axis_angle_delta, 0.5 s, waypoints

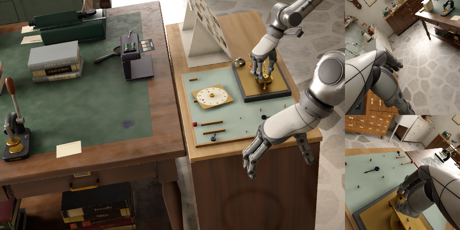R 478 -577 98, -1 -1 -100, 89 46 -2, 17, tips 16 34 134, 26 68 135, 7 66 135, -11 47 60. L 633 237 435, 0 0 -100, -100 0 0, 104, tips 9 10 133, 25 -112 135, 6 -113 135, -11 -113 131. Base. Camera 830 1004 1172, 1 -80 -60, -99 9 -13

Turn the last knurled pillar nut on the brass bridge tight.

right position: 0.0 0.2 -0.1; rotation: 0.00 -0.02 -1.00 34.6; gripper: 0.2; thumb: 0.0 0.8 -0.2; index: -0.1 -0.5 -0.1; middle: 0.0 -0.5 -0.2; ring: 0.0 -0.1 0.0
left position: 0.0 -0.1 0.0
base: 0.0 0.1 0.0
